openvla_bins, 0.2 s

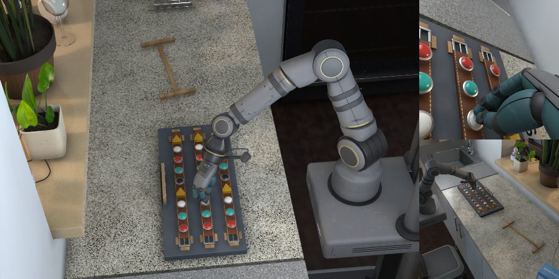R -13 159 1836, 2 69 72, -64 56 -52, 0, tips 13 39 103, 20 43 105, 5 41 104. Base. Camera 1481, -3 -69 -72

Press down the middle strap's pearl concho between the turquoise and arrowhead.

128 121 121 128 128 128 0 128 128 128 128 128 128 128 128 128 128 128 128
